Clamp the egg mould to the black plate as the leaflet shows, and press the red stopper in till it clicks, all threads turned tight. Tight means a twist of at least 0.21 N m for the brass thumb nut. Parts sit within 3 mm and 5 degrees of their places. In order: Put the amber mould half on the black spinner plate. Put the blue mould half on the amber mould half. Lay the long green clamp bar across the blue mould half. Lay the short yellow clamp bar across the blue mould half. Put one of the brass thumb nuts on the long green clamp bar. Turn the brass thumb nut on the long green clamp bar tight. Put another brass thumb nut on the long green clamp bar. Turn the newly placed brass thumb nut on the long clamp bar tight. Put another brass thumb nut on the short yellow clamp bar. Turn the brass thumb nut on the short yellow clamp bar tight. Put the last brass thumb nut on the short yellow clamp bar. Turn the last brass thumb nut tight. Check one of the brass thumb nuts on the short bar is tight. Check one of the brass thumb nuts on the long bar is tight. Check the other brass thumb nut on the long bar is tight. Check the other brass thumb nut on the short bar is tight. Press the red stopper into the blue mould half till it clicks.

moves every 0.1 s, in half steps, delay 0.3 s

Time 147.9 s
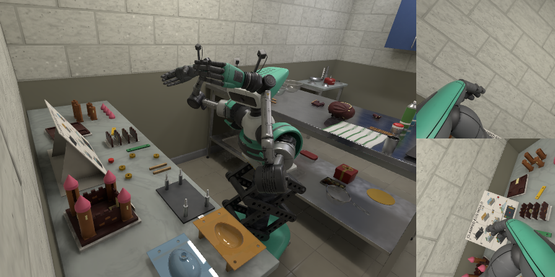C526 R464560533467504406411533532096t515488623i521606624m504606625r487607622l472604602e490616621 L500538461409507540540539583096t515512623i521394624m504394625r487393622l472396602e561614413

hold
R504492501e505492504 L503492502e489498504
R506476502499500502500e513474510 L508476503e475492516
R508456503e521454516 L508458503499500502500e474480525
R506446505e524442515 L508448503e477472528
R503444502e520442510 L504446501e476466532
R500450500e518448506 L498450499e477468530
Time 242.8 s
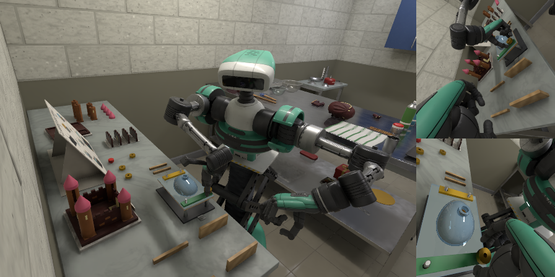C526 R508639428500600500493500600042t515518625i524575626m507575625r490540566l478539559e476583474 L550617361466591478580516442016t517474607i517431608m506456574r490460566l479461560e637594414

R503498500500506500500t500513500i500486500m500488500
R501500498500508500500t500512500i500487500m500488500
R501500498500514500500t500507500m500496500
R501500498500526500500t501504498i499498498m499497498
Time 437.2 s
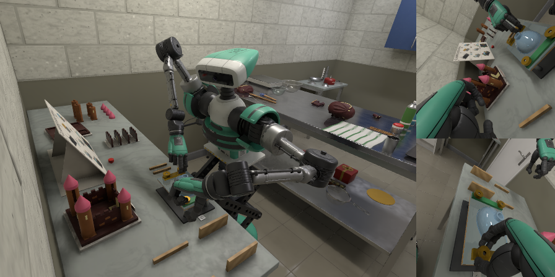C526 R483639460500600500521500402020t519530624i524564625m506567626r490543555l478542551e457535542 L490617373461591488562517423016t517474607i517431608m506456574r490460566l479461560e588593401

hold
hold
hold
Rt493513496
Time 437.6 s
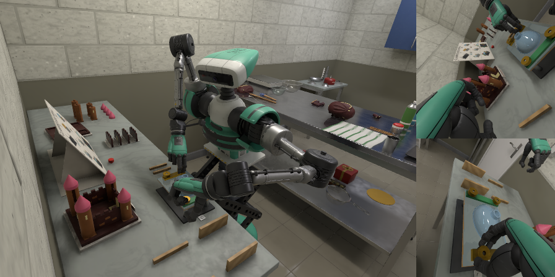C526 R483639460500600500513500401020t521530624i524564625m507567626r490543555l478542551e472528538 L490617373461591488562517423016t517474607i517431608m506456574r490460566l479461560e588593401

hold
Rt494510497i499494498m499494498
R483502500500498503500t498503499i499498499m500498499
R484502501502494501500t500499500i500501500m500501500
R489502502502488501500t499499500
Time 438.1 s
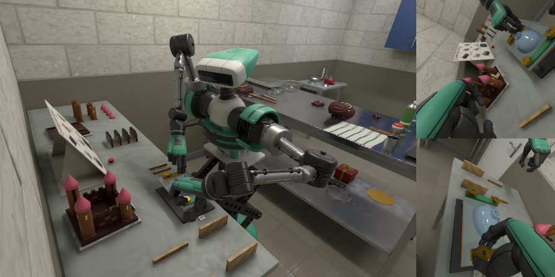C526 R482639460500600500513500401020t522530624i525565625m507566625r490543555l478542551e473528538 L489617373461591488561517423016t517474607i517431608m506456574r490460566l479461560e588593401

R492502501500480500500t499498500i499501500m500502500
R497502500500464500500t499498500i499500500m500503500e356586535
R497502500500450500500t498495500i499504499m500505500r500499502l500499501
R496502502501442498500t495494500l501497503
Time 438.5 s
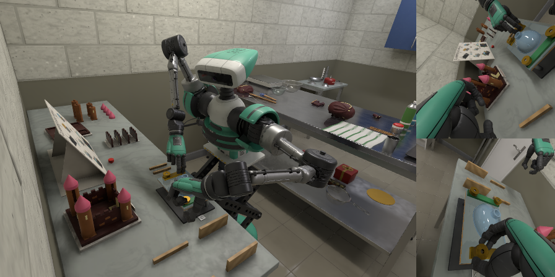C526 R481639460499600501519501402025t523528624i525569626m507567625r490543555l478542551e464531540 L489617372461591488561516423016t517474607i517431608m506456574r490460566l479461560e588593401

R496500502501432498500t494496501i499504500r500500505l500499504e408632513
R498500499501418498500t495498500i499501500r500499504l501498504
R501500498501410498500t497499500r500499507l501499505e462602467
R498502499501404498500t498499500i500498500
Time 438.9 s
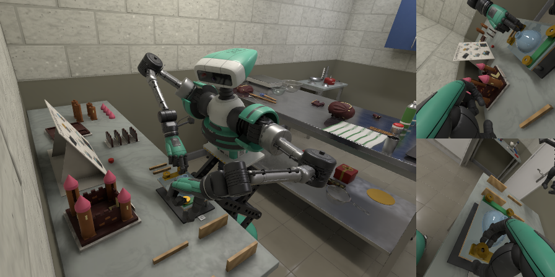C526 R480640460499600501554501416034t520523624i524573625m507572625r490542557l478540552e435555548 L489617373461591488562516423016t517474607i517431608m506456574r490460566l479461560e588593401

R498500499500400500500r500499504l500500503e503560430
R498500499501398498500r500500502l500500502
R498500499501400498500i500498500e527526418
R497500500502400501500i500497500
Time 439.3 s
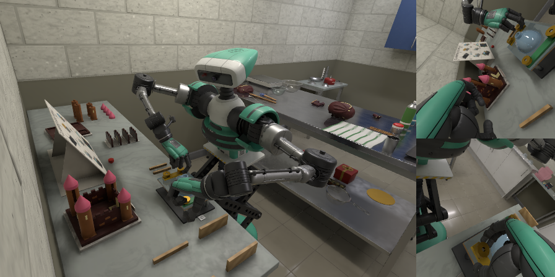C526 R479640459499600501595501468037t516521624i524574625m507573625r490541565l479539558e426577542 L489617373461591488562516423016t517474607i517431608m506456574r490460566l479461560e588593401

R497500500502400501500m500499500e544508418
R497500500502400501500m500498499
R497500500502400501500m500497499e549502432
R497500500502400501500
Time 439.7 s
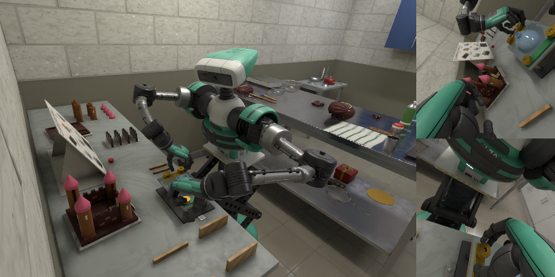C526 R479640459500600500591500541038t515521624i524573626m506574626r490541566l478539559e430584525 L489617372461591488562516423016t517474607i517431608m506456574r490460566l479461560e588593401

R497498500503400500500i500501500m500496499e545490454
R498498499503400500500
R500498500502420501500e530480477
R500500500502460501500
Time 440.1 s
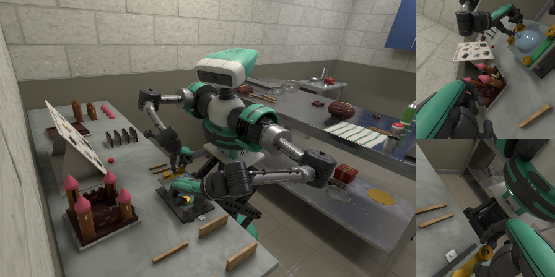C526 R479640459500600500538500592036t515521624i524571626m506574625r490541566l478539559e440585510 L489617373461591488562516423016t517474607i517431608m506456574r490460566l479461560e587594401

Rm500499500
Rm500501501
hold
Rt500505500i500494500m500496500
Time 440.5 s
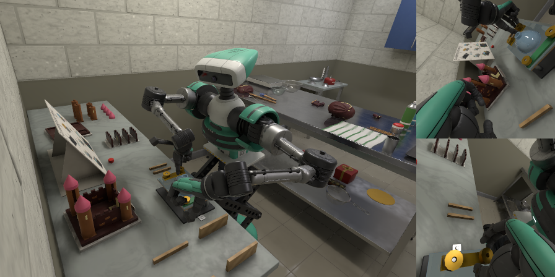C526 R479640459499600501493499600036t515521624i524572626m506571625r490541566l478539559e446582505 L489617373461591488562516423016t517474607i517431608m506456574r490460566l479461560e588593401

R502500501500504500500t500511500i500488500m500490500
R502500501500506500500t500512500i500487500m500488500
R500500500497508500500t500510500i500493500m500501500
R501500498497510500500t500500499i500498499m500496498
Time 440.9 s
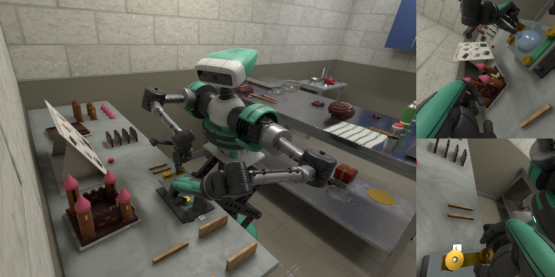C526 R479640459499600501494499600031t515523624i524569626m506570625r490541566l478539559e446582504 L489617373461591488562516423016t517474607i517431608m506456574r490460566l479461560e588593401

R501500498500516500500t500505498i499497499m499493497r500500499l501500499
R500500500500538500500t500510496i499495498m499488496r500500497l501500497
R500500500497570500500t501514495i499493497m499486495e476502522
R501500498497596500500m499485495r500500497l501500497
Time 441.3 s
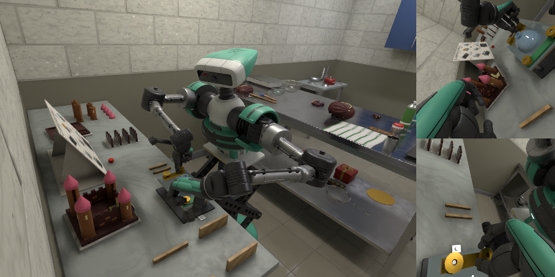C526 R479640459499600500501500600019t516530625i524560625m507569626r490541566l478539559e446582505 L489617373461591488562516423016t517474607i517431608m506456574r490460566l479461560e588593401

R501500498497606500500t500510497i499496499r500500497l501501497e453502552
R501500496497606500500t499508498i499498500m499485496
R500500493497608500500i499497499m499485495r500500497l500500498e451494573
R500502490496608499500t498506498l500500498
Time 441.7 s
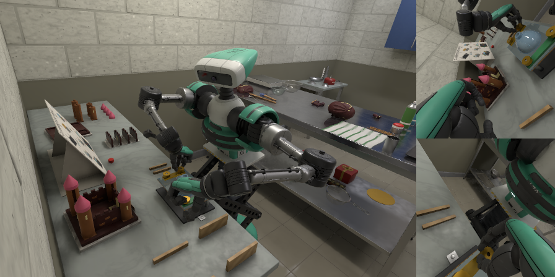C526 R478640460499600501552500585012t517536622i523555623m507570627r490540563l479539556e441584510 L489617373461591488562516423016t517474607i517431608m506456574r490460566l479461560e587593401

R498502489494608501500t497506498r500501497l500500498e458486586
R495504486496610502500t499509497l500501498e468474586
R492504484496610502500r500501498e478462586
R489504484496610502500r500501498l500501499e491446578 Le500500500
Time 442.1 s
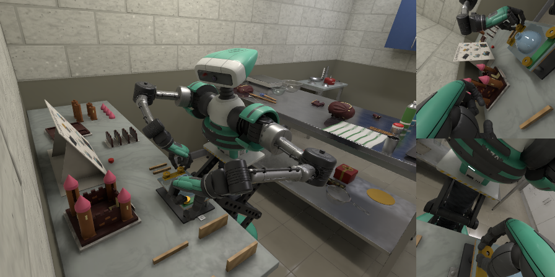C526 R479640461499600501597501524012t518537623i524557624m507572627r490540559l479540553e431583525 L489617373461591488561516423016t517474607i517431608m506456574r490460566l479461560e588593401

R485504484496610502500l500501499e508426566
R481504486496604502500e531402546
R478504486495590504500r499501499l500501500e557380520
R477504488496580505500e595358493
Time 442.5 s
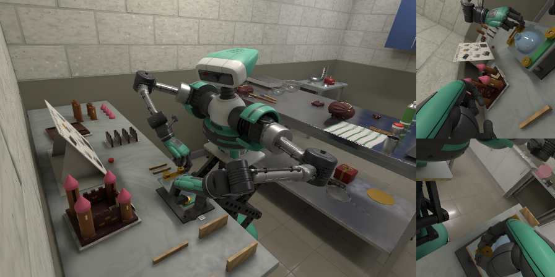C526 R481640462499600502586502448012t522538623i525559625m507571627r490542557l479541551e426575542 L490617373461591488562516423016t517474607i517431608m506456574r490460566l479461560e588593401

R474502491498564503500e613370479
R472502494499540502500e593412482
R471502496500524503500e568448486
R470502497500520503500e562460487
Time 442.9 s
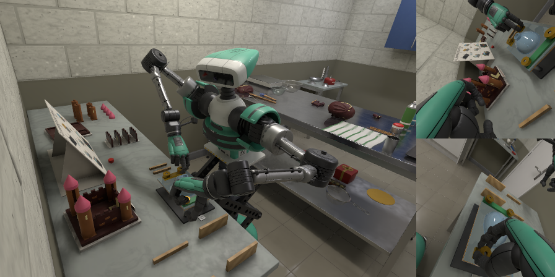C526 R483639460500600501540501408011t526538622i525560625m506568626r490543556l478542551e438550546 L490617373461591488562517423016t517474607i517431608m506456574r490460566l479461560e588593401

R471502498500520503500e564464485
R473502500500518503500
R474502501500518503500
R482508511506514502500e517494498
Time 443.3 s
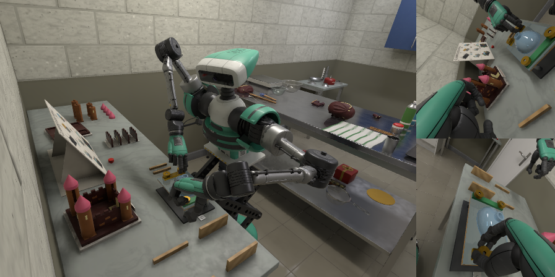C526 R482639460501600500523500403012t529538622i526563626m506566626r490543556l478542551e456535542 L490617372461591488561517423016t517474607i517431608m506456574r490460566l479461560e588594401

R482510511506514502500e431530519
R473504502499518502500e401548526
R471502498495522504500e435536517
R473502500498520506500e468522506
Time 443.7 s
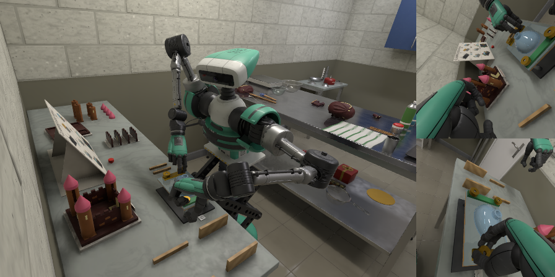C526 R483640460500600502514502401012t528538622i525563626m506568626r490543556l478542551e467530540 L490617372461591488561517423016t517474607i517431608m506456574r490460566l479461560e588593401

R477504500502518504500e480512503
R476504502500522503500e482512501
R476504502500548503500e467528490
R479504502500582503500e466540465
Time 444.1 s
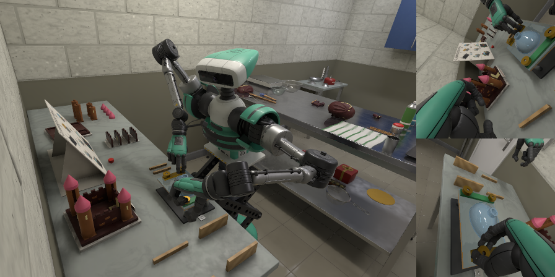C526 R482639460500600500501500400012t530537622i525563626m506566626r490543556l478542551e452538543 L490617372461591488561517423016t517474607i517431608m506456574r490460566l479461560e588594401

R479502502499604504500e485538439
R480502503499608504500e517522423
R482502504499608504500e544506421
R485502506499608504500
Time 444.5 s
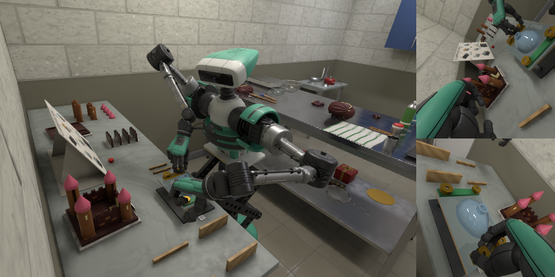C526 R482640459501600500459501409012t530536623i525562626m506564625r490543556l478542551e447543539 L490617372461591488562517423016t517474607i517431608m506456574r490460566l479461560e588593401

R488502506499608504500m500496498e526536422
R491502506499606504500e487580423
R494502505500604503500t489514496i499496499e470610430
R496502505502602501500e470624440
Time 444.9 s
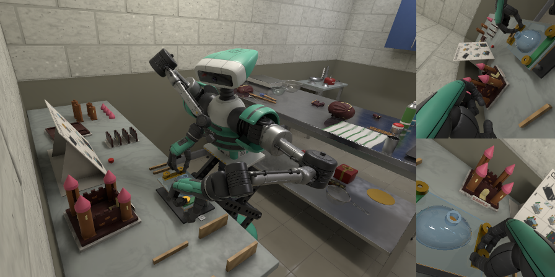C526 R481640458500600499406500465011t529533623i524558625m506560624r490543556l478542551e454546522 L489617372461591488561517423016t517474607i517431608m506456574r490460566l479461560e587594401

R496502505502570501500t493514495i500498499e482586464
R498502506500530503500
Rt497515495m500493497
R498502506
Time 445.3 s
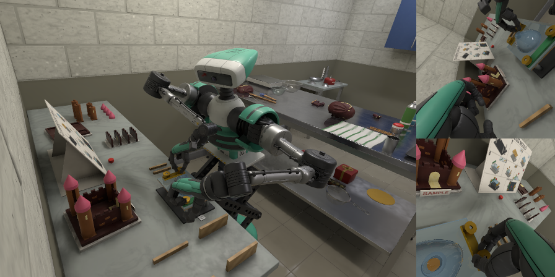C526 R480640458500600500408500538012t524532624i523557625m506563625r490543556l478542551e450567508 L489617372461591488562516423016t517474607i517431608m506456574r490460566l479461560e587594401

Rt498512497m500493498
R499502504501498498500t499505499i500499500m500497499
R499502504501494498500t499499500i500501500m500501500
R499502504502488501500t499499500i500501500m500502500
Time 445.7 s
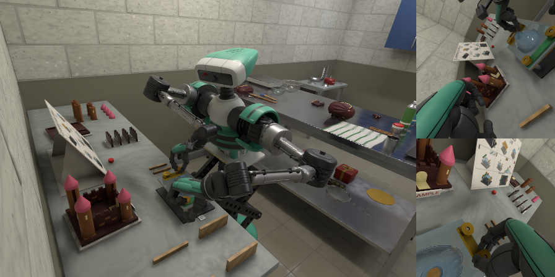C526 R480640458499600500410499544012t525533623i524557624m506563625r490543556l478542551e449571506 L489617372461591488562517423016t517474607i517431608m506456574r490460566l479461560e588593401

R499500502502482501500t498498500i500502500m500502500
R500502503501452498500t498498500i500503500m500503500e475512516
R501502506501418498500t498496500i500505500m500505500r500500501
R498500506501400498500t493491500i500511500m500507500r500498503l500500503
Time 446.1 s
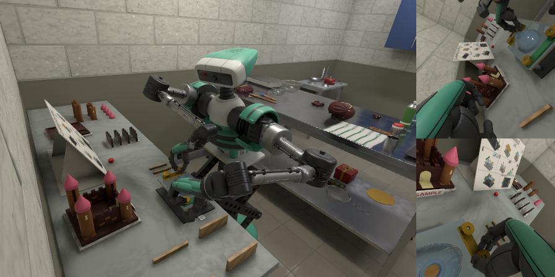C526 R480640459499600500408499538016t526531624i524558624m506565625r490543556l478542551e449570507 L489617372461591488562516423016t517474607i517431608m506456574r490460566l479461560e588593401

R498498506503394500500t488489501i500511501m500505501r500498506l501498505
R500500507503394500500t486491500r500499504l500499503
R499500504501394498500t487496500r500500502l501498505
R498500503501394498500t495500500m501500500r500500502e443508600
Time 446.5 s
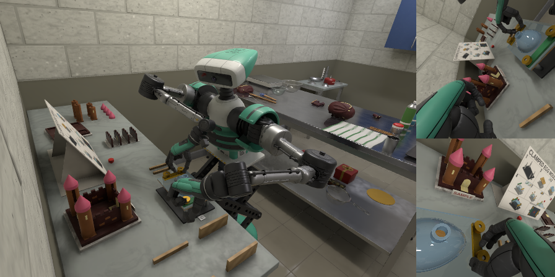C526 R480640459500600500402500479030t525523624i524566624m506571625r490541558l478542553e442570513 L489617372461591488562517423016t517474607i517431608m506456574r490460566l479461560e588594401

R498500503501394498500t501503500i500501500
R500498503501394498500t504504500r500500502l500500502e459524599
R500500503500396497500r500500502
R499500502500404497500r500500502
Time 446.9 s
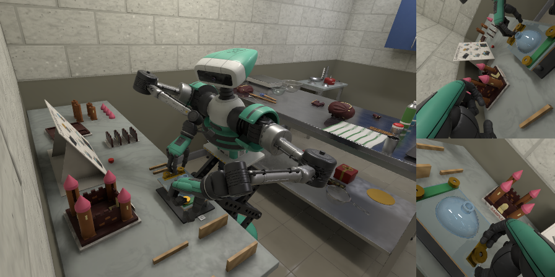C526 R479640459499600501445501416039t511518624i524571625m506572626r490541562l479539558e431571531 L489617373461591488561516423016t517474607i517431608m506456574r490460566l479461560e588593401

R498500499500414497500r500500502
R497498498500418497500
R500498497500418497500
R500498497500418497500e490574487
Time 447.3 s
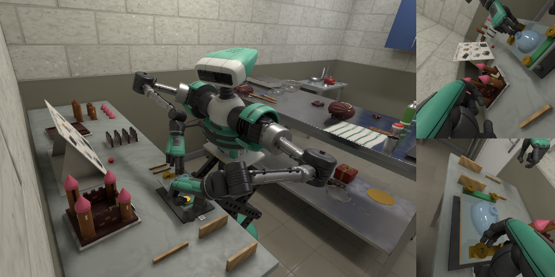C526 R479640460498600501516502401036t515521624i524572625m507572626r490541565l478539560e425576548 L489617373461591488562516423016t517474607i517431608m506456574r490460566l479461560e588593401

R498498499501414498500e494590468
R498500499501404498500
R500500497501396498500
R501500498501394498500e524524418
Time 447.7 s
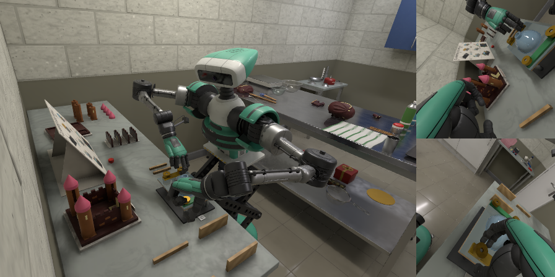C526 R479640459499600501569501428037t515521624i524573625m507572626r490541566l478539560e423586549 L489617373461591488562516423016t517474607i517431608m506456574r490460566l479461560e588593401

R500500500500418500500i500497500
R500498500500460500500
R499500502500488500500i499497500
hold
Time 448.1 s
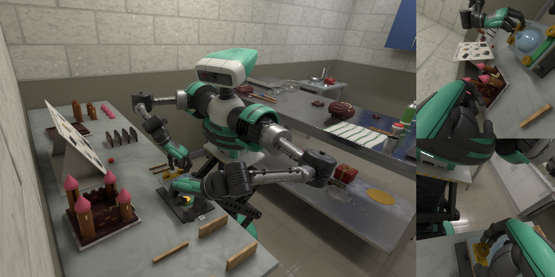C526 R479640459499600501600501494037t515521624i524574625m507572626r490541566l478539560e425598535 L489617372461591488562516423016t517474607i517431608m506456574r490460566l479461560e588593401

Ri499496500
R497500500500502500500t500505500i500498500
R497500500500506500500t500511501i500499500
R496500502499508502500t500511500
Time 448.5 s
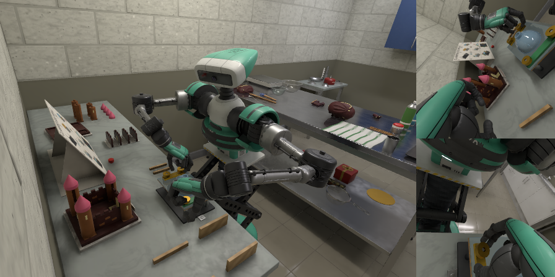C526 R479640459500600500600500505037t515521624i523574626m507573626r490541566l478539560e427598531 L489617373461591488562516423016t517474607i517431608m506456574r490460566l479461560e588593401

R496500505499508502500t500505500i500497500m500499500
R498500503500510500500t500500499i500494499m500496499l501500499
R496500502502518501500t501504497i500491498m499493498r500500497l501500497
R496502502499542502500t501511496i499489498m499490497e487490538
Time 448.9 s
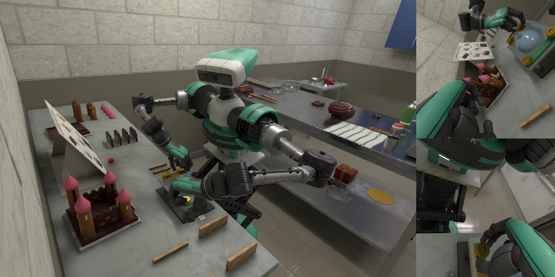C526 R479640459500600500600500501028t515531625i523574626m507573626r490541566l478539560e426598532 L489617373461591488562516423016t517474607i517431608m506456574r490460566l479461560e588593401

R495502504499578502500i499490498r500500497
R494500505499600502500t501510497i498489498m500491497r500500497l501500498
R493500502499602502500t501509497l501500498e487458568
R494502501497600500500r500500497l500500498
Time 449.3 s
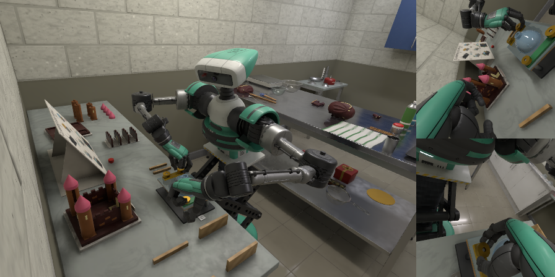C526 R479640460499600501597501477023t515533623i524572626m506571625r490541563l479539557e425597536 L489617372461591488562517423016t517474607i517431608m506456574r490460566l479461560e588593401

R494502501496594502500i498488497m500492498r500501497l500500498
R497500500499590502500m500494499l500500498
R496500499499592502500t499509497m500496499r500501497l500501498e506474489
R497500498498596503500t499510497l500501498
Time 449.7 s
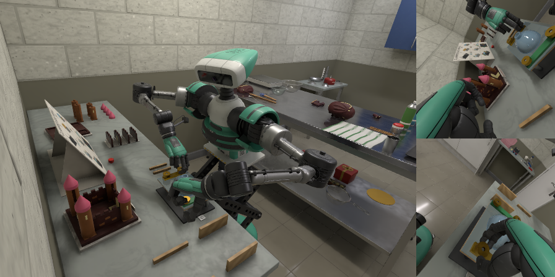C526 R479640460499600501557501418022t517534623i524572626m506569624r490540560l479539555e422590550 L489617373461591488562517423016t517474607i517431608m506456574r490460566l479461560e588594401

R498500496498600503500
R496500495498606503500t499513496m500498500r500501499l500501499
R495498494498610503500e537476398
R496498492496612505500i499492499m500496499r500501499l500501499e548478389
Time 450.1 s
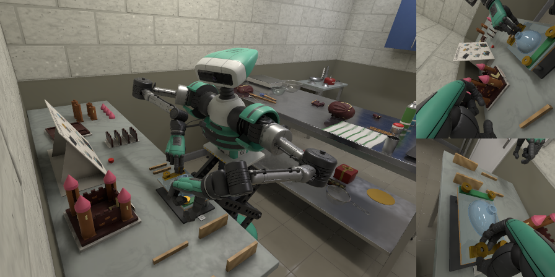C526 R480640461500600502492501400021t516532623i524570625m506566624r490541557l478540552e423584548 L489617373461591488562516423016t517474607i517431608m506456574r490460566l479461560e588593401

R499498492496610505500t503516496i499495500e559482391
R499498492498610503500t507515496e573452405
R499498492498602503500t511515496r499501500e580422430
R498498489498584503500t513515496e572430451
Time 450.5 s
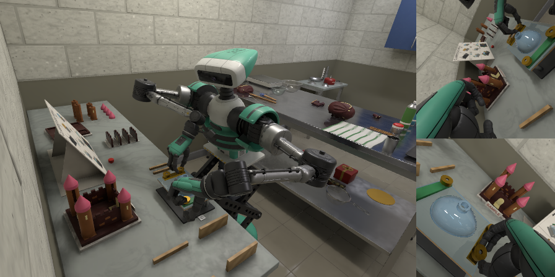C526 R480640461500600501423501437019t509530623i524566625m506562623r490542556l478542551e430580528 L489617373461591488562516423016t517474607i517431608m506456574r490460566l479461560e587594401

R497498488498558503500i500499499e548462469
R494498488498528503500t515515496
Rt516515496
hold
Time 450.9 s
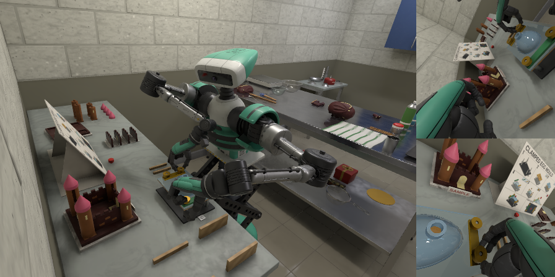C526 R481640461500600501400500498017t506531623i523564625m506561623r490543556l478542551e444568513 L489617373461591488562516423016t517474607i517431608m506456574r490460566l479461560e587594401

Rt517516496
R492500487498500499500t509508499
R492500487498498499500t499500500i500499500
R492502487497494500500t499500500i500501500m500501500
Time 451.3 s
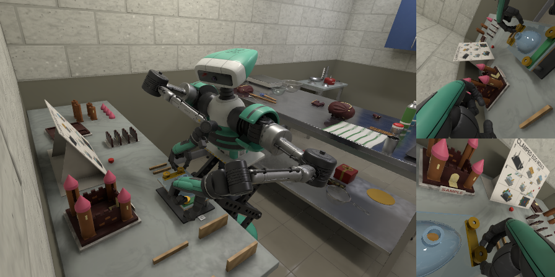C526 R481640461499600501400499504018t506530623i523564624m506561623r489543556l478542551e447566511 L489617373461591488562516423016t517474607i517431608m506456574r490460566l479461560e588594401

R494502491499490502500t501500499i500502500m500502500
R498502496500468500500t504501500i500504500m500503500
R498504499501434498500t504501500i500504500m500504500
R499502502501412498500t509497501i500505501m500506501r500498503l500499503e457486560
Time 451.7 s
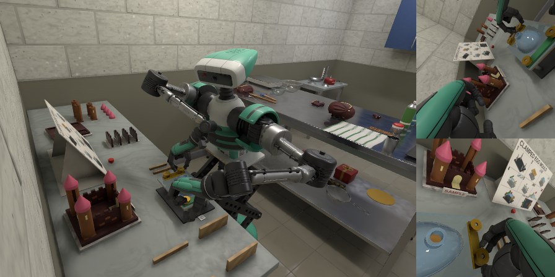C526 R480640459499600501400499501022t502525623i523564624m506561623r489543556l478542551e446566511 L489617373461591488562516423016t517474607i517431608m506456574r490460566l479461560e588594401

R498502503501404498500t511498501m500507502r500499503
R499500502498422499500t512498501i501503501r500498506l501498506
R499500502498460499500t510500500m500504501r500500504l501499504
Rt507500500r500500503l500500503
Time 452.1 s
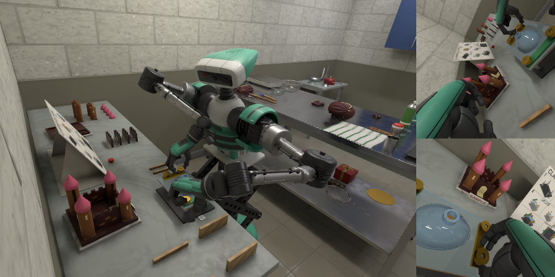C526 R480641459499600501412500452032t508522624i523570625m506567623r490542558l478541552e441565518 L489617372461591488562517423016t517474607i517431608m506456574r490460566l479461560e588594401

Rr500500502l500500502
Rt502501500r500500502
Rt500501500m500500501r500500502
Rt499502500r500500502l501500501
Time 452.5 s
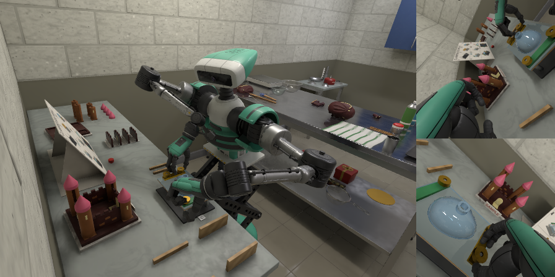C526 R480641459499600500428500431037t519520624i524572625m506572625r490541562l478540557e435565527 L489617373461591488562516423016t517474607i517431608m506456574r490460566l479461560e587594401

Rt498502500l501500501
Rt496500500i500494500m500495500r500499501
R502498501500502500500t496499500i500489500m500489500
Ri500488500m500487500
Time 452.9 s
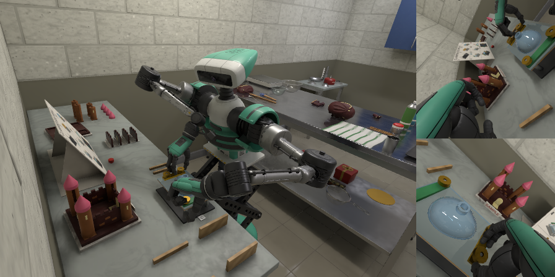C526 R480641459499600500428500431037t520520624i524572625m506572626r490541565l478539559e435565527 L489617373461591488562516423016t517474607i517431608m506456574r490460566l479461560e588594401

R499498502500502500500t499513498i499496499m500496498
R499498502500502500500t501530492i498491496m500492495r500500497l500500498
R500500503500504500500t504541484i497484493m499488492
R498498499t504539483i497482492m499487493r500500497l501500497
